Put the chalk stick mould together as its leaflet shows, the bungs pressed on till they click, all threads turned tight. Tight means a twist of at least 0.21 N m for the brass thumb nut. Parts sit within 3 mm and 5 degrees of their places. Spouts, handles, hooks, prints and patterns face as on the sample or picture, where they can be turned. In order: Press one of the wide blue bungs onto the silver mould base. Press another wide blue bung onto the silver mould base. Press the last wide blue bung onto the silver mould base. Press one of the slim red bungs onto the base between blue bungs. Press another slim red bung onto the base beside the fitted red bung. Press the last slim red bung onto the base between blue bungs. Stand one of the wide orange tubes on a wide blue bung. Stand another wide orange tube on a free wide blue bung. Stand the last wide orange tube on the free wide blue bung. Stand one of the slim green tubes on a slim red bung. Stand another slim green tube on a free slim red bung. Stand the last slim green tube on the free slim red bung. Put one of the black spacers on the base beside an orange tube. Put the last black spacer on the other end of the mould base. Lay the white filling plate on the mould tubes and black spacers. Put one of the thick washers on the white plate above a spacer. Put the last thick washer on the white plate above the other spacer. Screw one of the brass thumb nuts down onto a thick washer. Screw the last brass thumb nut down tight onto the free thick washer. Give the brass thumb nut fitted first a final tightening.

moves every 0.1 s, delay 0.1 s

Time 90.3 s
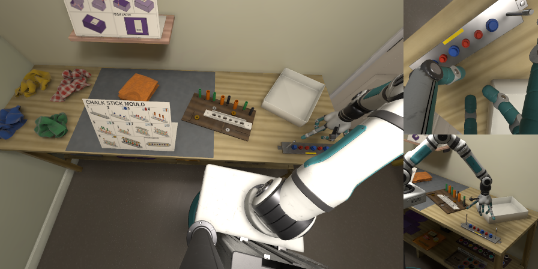C564 R648690346501600500501500600035t500474646i612464630m515521646r485521647l392465633e595556297 E512564

R453493527i501500499
R453495527
R453497527500501500500l496499496
R452499527
R453501527501501501500
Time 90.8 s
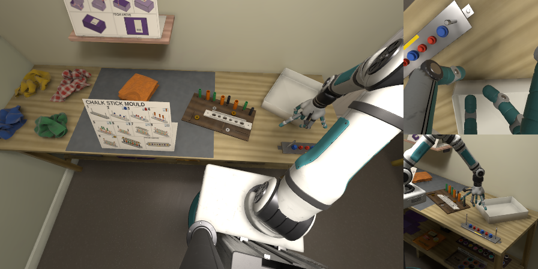C564 R620687363501600499504501600035t500474646i613463629m515521646r485521647l392465633e580551304 E512564

R453502527501501501500
R453502527
R453503527500502500500
R453504527
R453505527501501501500
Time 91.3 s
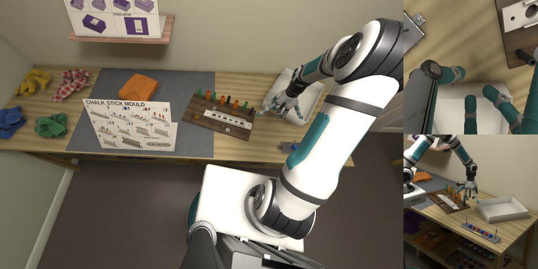C564 R595689378501600499507501600035t500474646i613464629m515521646r485521647l392465633e570553311 E512564

R454505526501501501500
R454506526
R454507527500501501500
R454507527
R454507526501501500500
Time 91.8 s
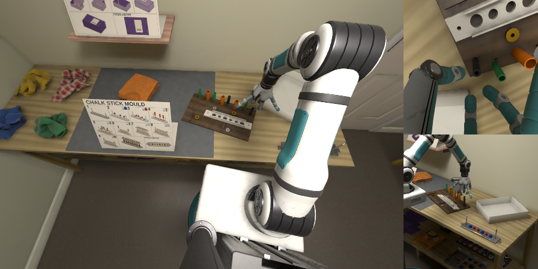C564 R570693393500600499508501600035t500474646i613464629m515521646r485521647l392465633e559559320 E512564

R454508526501502500500
R454508526
R455509526500501501500
R456510525
R459510524501501501500
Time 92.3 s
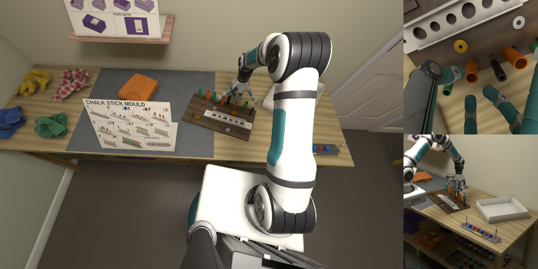C564 R545698407500600499511501599035t500474646i613464629m515521646r485521647l392465633e547569329 E512564

R464509520
R472508516501501500500
R481507511
R489505507
R495502502
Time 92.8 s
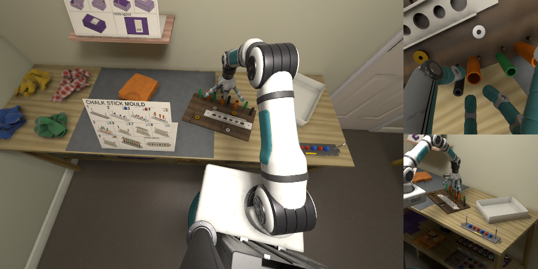C564 R532702415501600500512500599035t500474646i613464629m515521646r485521647l392465633e541578333 E512564

hold
hold
hold
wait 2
R503499499
hold
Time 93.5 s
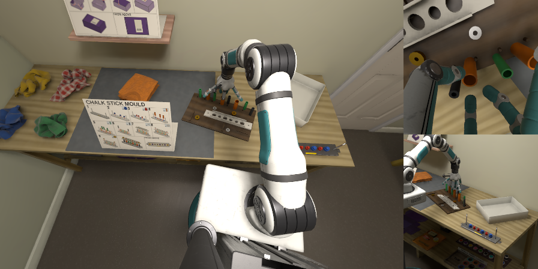C564 R531703415500600500512500599035t500474646i613464629m515521646r485521647l392465633e540579334 E512564

hold
hold
R501508498
R500516498
R500517498
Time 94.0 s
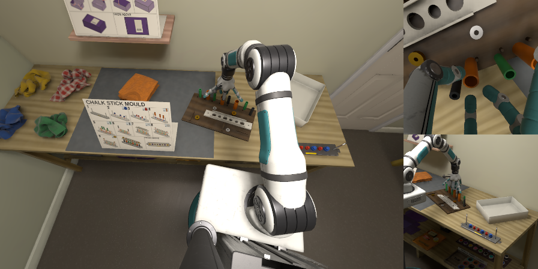C564 R531705415500600500512500599035t500474646i613464629m515521646r485521647l392465633e541579334 E512564

R500512499t500501500m499499500r502498500l495499496
R501507499t500505500m498496500r504496500
R501502499r504496500
Rt500505500m497496500r504495499l497499497
Rt500505500m497496500r503495499l498499498
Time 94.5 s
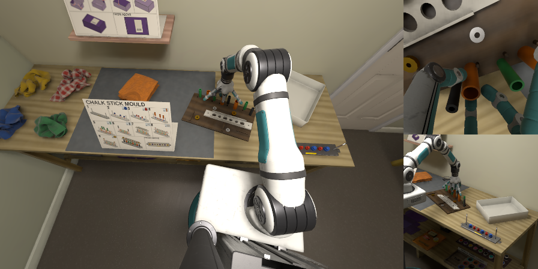C564 R531710415500600500512500599026t500479646i613464629m513518647r488517647l389464631e540583336 E512564

R501499499t500505500m497496500r503495500
Rt500505500m497496500r501498500
R501498499t500501500m499499500
R500490499t500509495i498501502m495494496r505493495l501500500
R501479498t500519488i496501504m490486490r511485489l503501503
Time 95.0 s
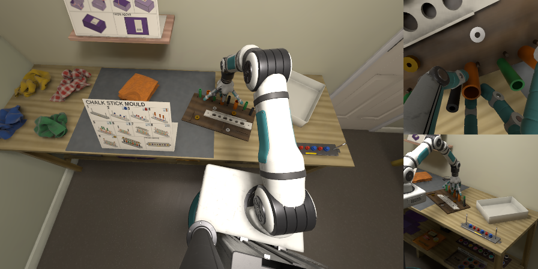C564 R531710415500600500512500599022t500481648i613464629m511516648r489515647l387464630e540583336 E512564

R503466497t500529479i494502505m485478483r516478482l506502505
R507458494t500524484i494502505m488482487r513481486l507502506
R513455489t500520487i494502505m489484489r511483489l507502505
R520455484t500521486i494502505m489483487r512482487l506502505
R527458479t500520487i494502504m489484488r511483488l505502504
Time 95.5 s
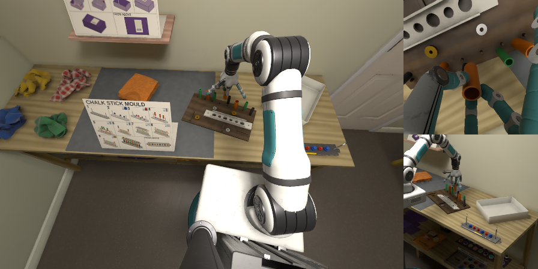C564 R535691412500600501512499599018t500483646i605466635m510515646r491514646l397466637e542571330 E512564

R531462475t500523485i494502504m488482487r513481486l506502504
R534467473t500522486i494502504r512482487l503501502
R536470471t500523485i493502504r513481486l501500500
R538474470499500501500t500525482i493502504m487480485r514479484l501500500
R539478469t500528480m486478483r516477482l502501501
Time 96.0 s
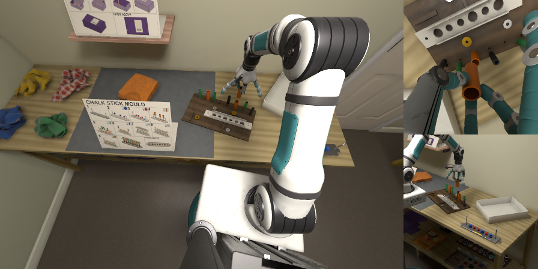C564 R554671397499600501512499599018t500483646i595469642m510515646r490514646l402468641e552551313 E512564

R540481468i495502502l504501502
R540483468t500525482i496501502m487480485r514479484l505502503
R541486467t500528480m486478483r515477482
R542489467l504501502
R543492467t500525483i498501501m487480485r513479484
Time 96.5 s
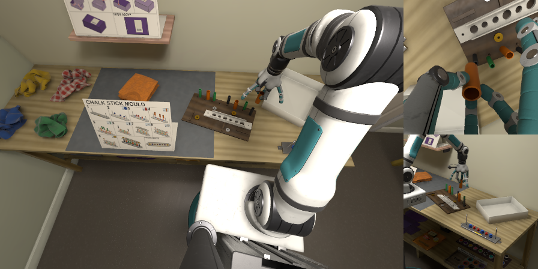C564 R573664382499600500512500599018t500484646i590471645m510515646r491514646l407470644e557543301 E512564

R543494466t500527480i499501500m486478483r515477482
R542497466t500526482m487479484r514478483l502501501
R542500466t500526481m486479484
R542504466t500524484m488481486r513480485l502501501
R542507467t500526481m486479484r514478483
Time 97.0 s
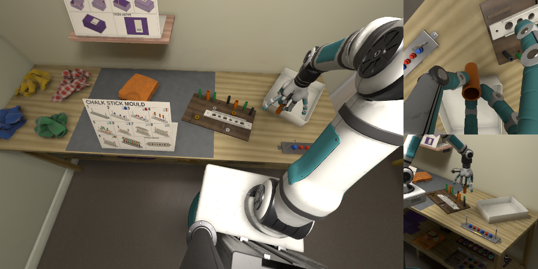C564 R598663363499600500512500599018t500484646i589472645m510515646r491514646l410471645e565538289 E512564

R541511468t500528480m486478483r515477482
R540515468
R538521469
R536526471
R532532474500500500500
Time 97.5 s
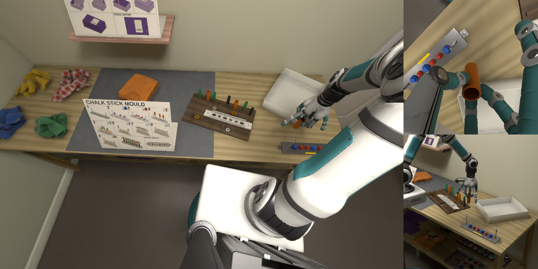C564 R619673347499600500512500599018t500484646i589472645m510515646r491514646l411471645e574540288 E512564

R528537476
R523542481
R517544486
R510540491
R505534495
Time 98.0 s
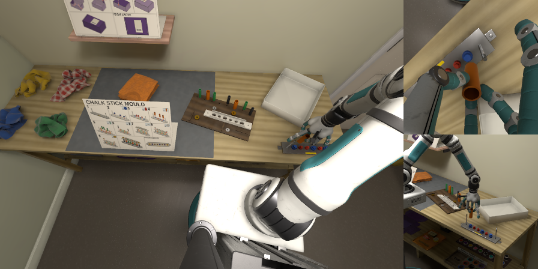C564 R630695338498600500512500599018t500484646i589472645m510515646r491514646l411471645e588550295 E512564

R502525497
R500516498t500525482m487479484r514478483
R500507499t500523485m489481487r512480486l501500500
Rt500519488m491483489r510482488
hold
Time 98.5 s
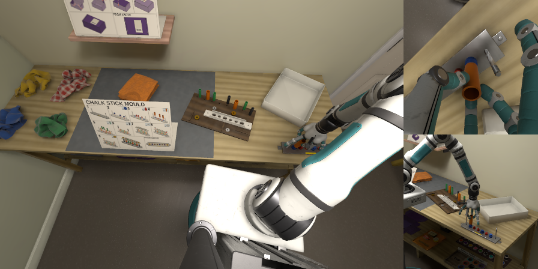C564 R630703338498600500512500599018t500483646i589472645m510515646r491514646l412471646e592555299 E512564

Rm490484489
hold
hold
R499500499
R498500499
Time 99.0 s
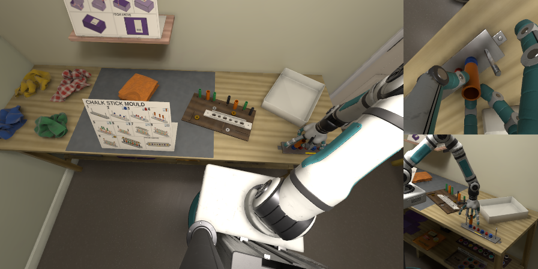C564 R630703338499600500512500599018t500483646i589472645m510514646r490513646l412471646e592555299 E512564

hold
hold
hold
R500501499500500499500
R500504500500500498500
R499505500500497499500
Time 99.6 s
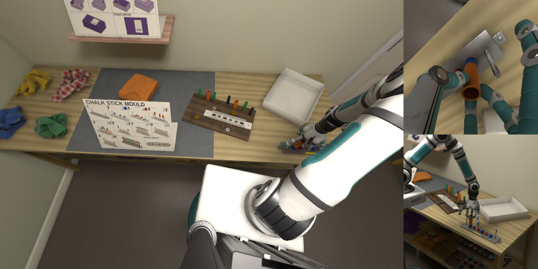C564 R630704338500600500512500599018t500483646i589472645m510514646r490513646l412471646e592555299 E512564

R499505499500495500500
R500505499500493500500
R500505499500492500500
R499508499500493500500t500523485m490482488r513481486l499500500
R499510499500496500500t500526483m489480486r514479484
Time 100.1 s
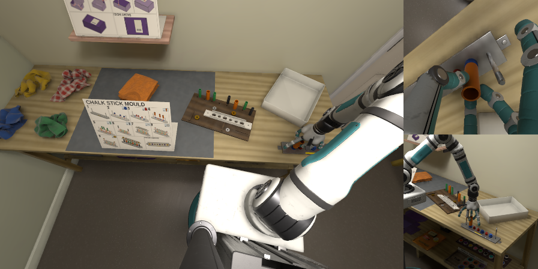C564 R630707338500600500500500600018t500483646i589472645m510514646r490513646l412471645e594557301 E512564

R499509499500498500500t499528480m487478484r516477482
R499507499
R499504499
R499501499
hold
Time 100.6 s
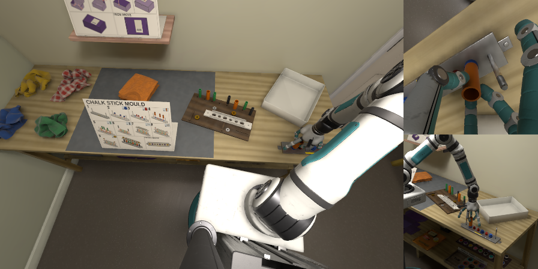C564 R631708338500600500498500600017t500483646i589472645m510514645r491513646l411471645e594557302 E512564

hold
R499500498t500522486m490483489r512482487
Rt500508496m496494497r504494496
R499500499t500499500m500500499r500499500
Rm500501500r499500500
Rt500500499m501500500r500501500
R499500498t500500499m501500500
Rt500498500i502499499m502502500r498503500l498499499
R499495499t500493500i509497495m504506500r495506499l491497495
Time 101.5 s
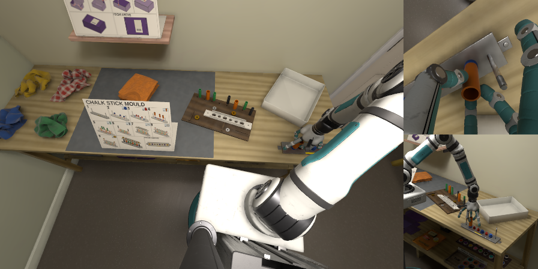C564 R630708338500600500498500600022t500481646i589472645m511516646r489515647l411471645e594557301 E512564

R500483499t500492500i513496493m505506500r495507499l487496492
R495473503t500495500i517494490m503504500r496505500l487496492
R483469511i512496492r499502501l487496491
R471471520500501500500i511496492r500500501l489496492
R461479527i507498494m500500501l491497493
